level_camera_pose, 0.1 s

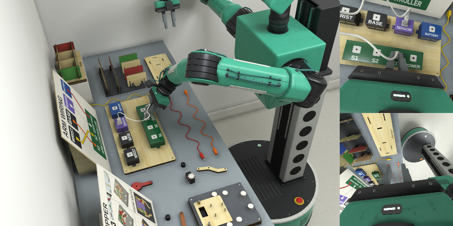R -51 881 1605, 9 96 -27, 95 -1 31, 29. L -160 1078 1201, -59 79 -19, -30 0 95, 11. Base. Camera 1143, -4 67 74, 100 6 0
R487720651509596473595499531029 L460769550441579481470500595011 B500500500

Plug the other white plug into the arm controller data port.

R487720651510596473595499531029 L460770550442579481470500595000
